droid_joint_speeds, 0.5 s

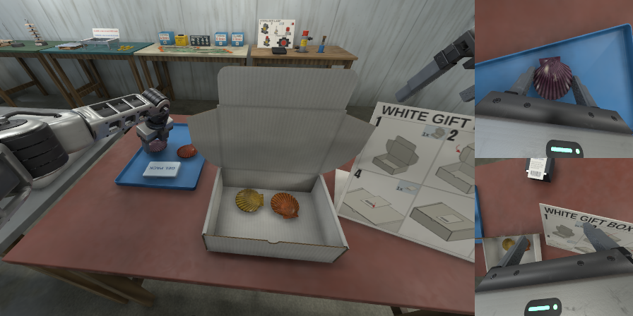R joints 84 65 -43 109 -97 108 33, 448 -330 318, 47 4 -88, 8 -100 0, 110. L joints 79 30 -88 51 -121 79 86, 630 344 33, 21 37 -91, 87 -49 0, 71. Torso joints 362. Base. Head 3 42. Camera 124 5 441, 74 4 -67, 6 -100 0

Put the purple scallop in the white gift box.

[0.00, 0.00, 0.00, 0.00, 0.00, 0.00, 0.00, 0.00, 0.09, 0.49, 0.07, 1.05, 0.10, 0.23, 0.04, 0.39, 0.000, 0.000, 0.000, 0.000, 0.00, 0.00]
